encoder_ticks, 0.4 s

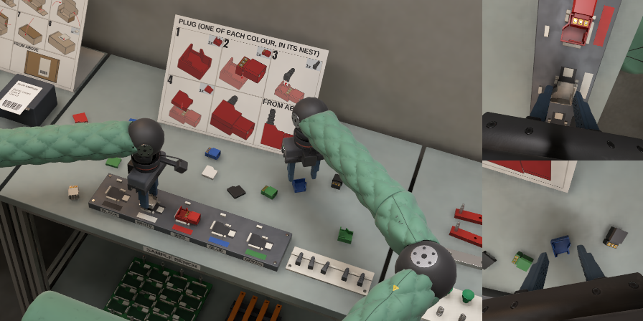R joints 106 29 -105 79 105 -86 16, 918 -126 49, 0 -1 -100, 52 -85 1, 49. L joints 99 50 -89 115 98 -94 -28, 697 199 50, 0 0 -100, -100 5 0, 35. Torso joints 462. Base. Camera -426 -402 1532, 65 21 -73, 36 -93 5
3259,2374,851,2946,3240,1073,2234,49,3173,2618,1034,3353,3159,975,1732,35,462,0,0,2048

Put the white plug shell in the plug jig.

3259,2374,851,2946,3240,1073,2234,49,3166,2620,1032,3356,3151,980,1731,23,462,0,0,2048
